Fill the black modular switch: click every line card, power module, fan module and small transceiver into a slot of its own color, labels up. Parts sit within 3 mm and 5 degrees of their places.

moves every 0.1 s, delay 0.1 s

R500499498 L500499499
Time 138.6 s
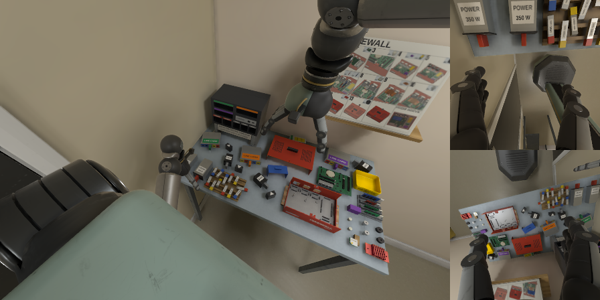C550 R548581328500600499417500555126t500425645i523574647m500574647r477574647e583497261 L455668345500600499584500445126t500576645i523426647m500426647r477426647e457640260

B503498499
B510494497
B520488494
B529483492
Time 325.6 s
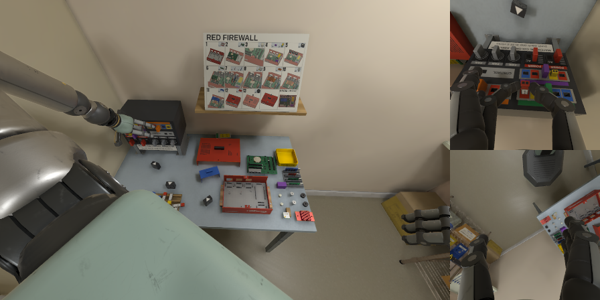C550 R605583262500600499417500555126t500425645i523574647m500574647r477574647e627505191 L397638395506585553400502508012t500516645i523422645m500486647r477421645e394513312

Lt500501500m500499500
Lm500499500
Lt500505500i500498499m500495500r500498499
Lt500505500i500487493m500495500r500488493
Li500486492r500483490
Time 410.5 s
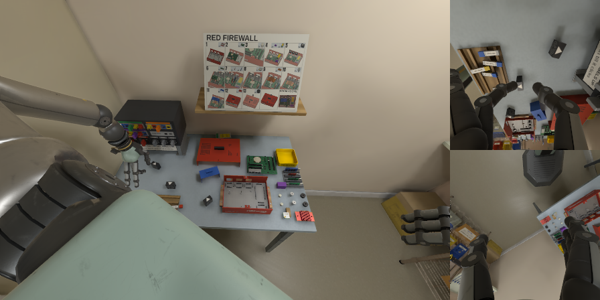C550 R605584262500600499417500555126t500425645i523574647m500574647r477574647e627505191 L410663359515599498527497596026t500523645i523397629m500479646r477397629e385533312

L512508476499536503500
L511508477500536502500
L510509476500536502500
L511509476500537502500
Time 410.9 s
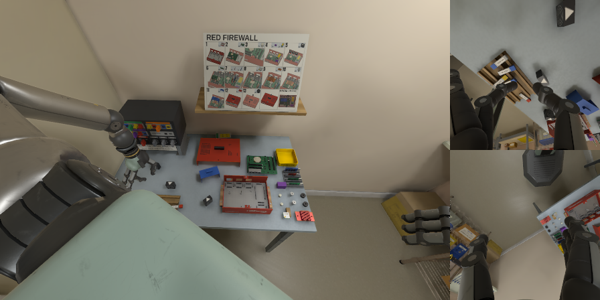C550 R605583262500600499417500555126t500425645i523574647m500574647r477574647e627505191 L415668349507599491573501569026t500523645i523397629m500479646r477397629e386536314

L511508475500537502500
L511508476500536502500
L510509477500533501500
L509509480500529501500
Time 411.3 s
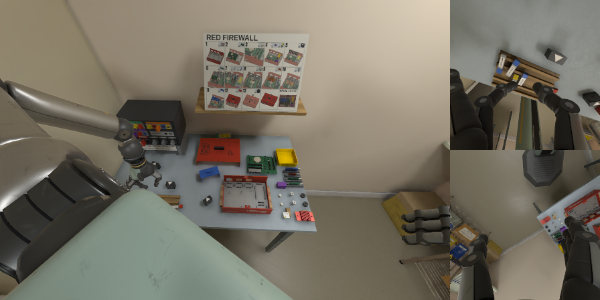C550 R605584262500600499417500555126t500425645i523574647m500574647r477574647e627505191 L419672340499599490598503521026t500523645i523397629m500479646r477397629e387538316

L507516483500523501500
L505524489500515501500
L502525494500507500500
L500522498
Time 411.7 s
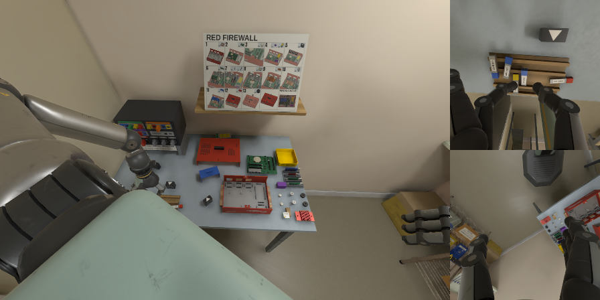C550 R605584262500600499417500555126t500425645i523574647m500574647r477574647e627505191 L422680334495599490600504491026t500523645i523397629m500479646r477397629e387546318

L500513499
L500505499
hold
hold
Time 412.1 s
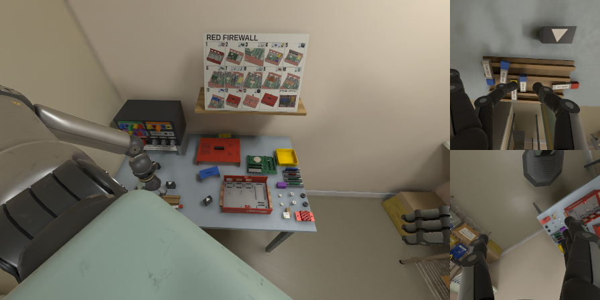C550 R605584262500600499417500555126t500425645i523574647m500574647r477574647e627505191 L422685334495599490599504491026t500523645i523397629m500479646r477397629e387552318

hold
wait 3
L499499499
hold
hold
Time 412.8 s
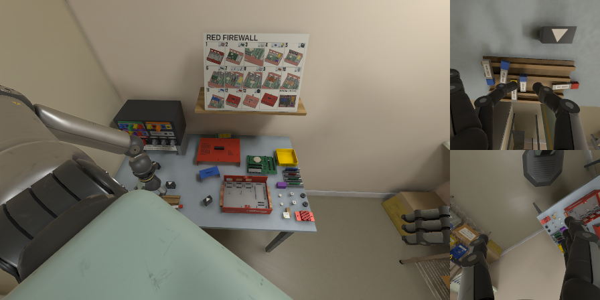C550 R605584262500600499417500555126t500425645i523574647m500574647r477574647e627505191 L422685334495599490599504491026t500523645i523397629m500479646r477397629e387552318

hold
L498503499500499502500
L497508499500497504500
L498510499
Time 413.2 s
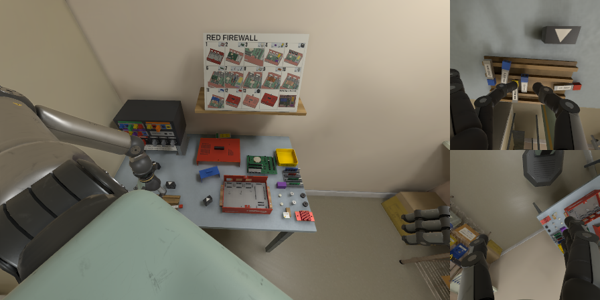C550 R605584262500600499417500555126t500425645i523574647m500574647r477574647e627505191 L421686334493599490599506492026t500523645i523397629m500479646r477397629e387553319

L499510498500499501500
L499509499
L500508499
L500505499
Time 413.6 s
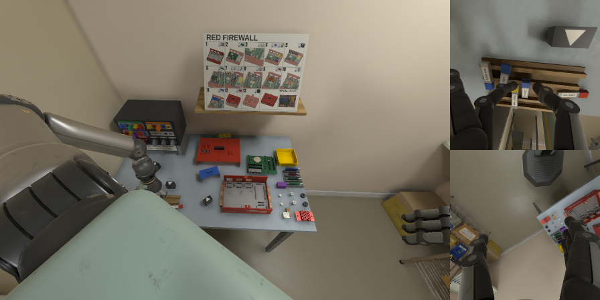C550 R605584262500600499417500555126t500425645i523574647m500574647r477574647e627505191 L420691334492599490599508494026t500523645i523397629m500479646r477397629e387558319

hold
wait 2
Lt500496500m500503500
Lt500495500m500504500
Lt500495500m500504500
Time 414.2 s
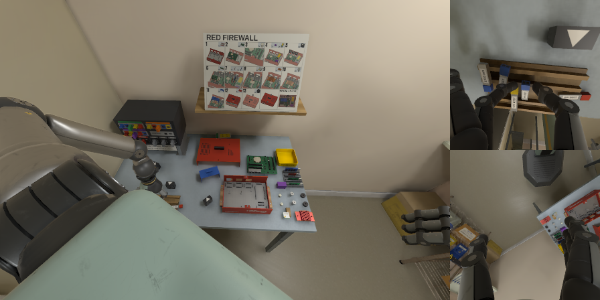C550 R605584262500600499417500555126t500425645i523574647m500574647r477574647e627505191 L420692334492599490599508494023t500521645i523397629m500481646r477397629e387560319

Lt500495500m500504500
Lt500495500m500504500
Lt500495500m500504500
Lt500495500m500505500
